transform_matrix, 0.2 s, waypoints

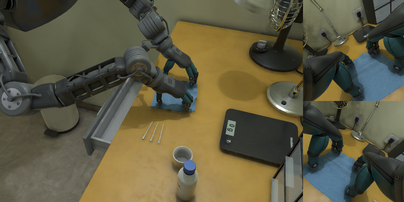R 625 -90 917, -3 13 -99, 92 40 2, 66, tips 14 6 124, 21 85 125, 3 88 126, -12 86 122. L 599 12 918, 5 -11 -99, -97 -24 -3, 81, tips 15 0 125, 21 -95 125, 4 -97 125, -13 -95 122. Base. Camera 865 -679 1561, -34 62 -71, 88 48 0
right matrix: -0.398 0.917 -0.031 0.625 0.909 0.398 0.126 -0.090 0.128 0.022 -0.992 0.917; gripper: 0.066; thumb: 0.014 0.006 0.124; index: 0.021 0.085 0.125; middle: 0.003 0.088 0.126; ring: -0.012 0.086 0.122
left matrix: 0.232 -0.971 0.054 0.599 -0.965 -0.237 -0.114 0.012 0.124 -0.026 -0.992 0.918; gripper: 0.081; thumb: 0.015 0.000 0.125; index: 0.021 -0.095 0.125; middle: 0.004 -0.097 0.125; ring: -0.013 -0.095 0.122
base: 0.000 0.000 0.000

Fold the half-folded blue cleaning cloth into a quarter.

right matrix: -0.397 0.917 -0.031 0.627 0.909 0.398 0.126 -0.090 0.128 0.021 -0.992 0.927; gripper: 0.063; thumb: 0.015 0.009 0.124; index: 0.021 0.082 0.125; middle: 0.004 0.088 0.125; ring: -0.012 0.081 0.122
left matrix: 0.232 -0.971 0.057 0.599 -0.965 -0.237 -0.114 0.012 0.124 -0.028 -0.992 0.929; thumb: 0.015 0.001 0.125; middle: 0.003 -0.097 0.125
